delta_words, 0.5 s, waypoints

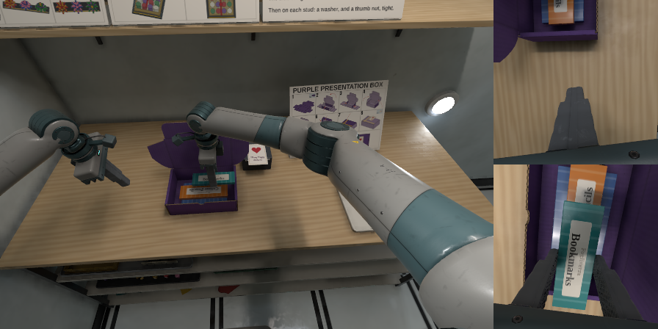R -116 662 510, 1 100 -1, -6 1 100, 49. L -379 591 436, 14 98 17, 21 13 -97, 0. Base. Camera 1576, 0 76 65, 100 0 0

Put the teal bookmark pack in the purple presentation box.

R left 44 down 68 tipaway 1 close 5 L right 1 up 1 B500499500
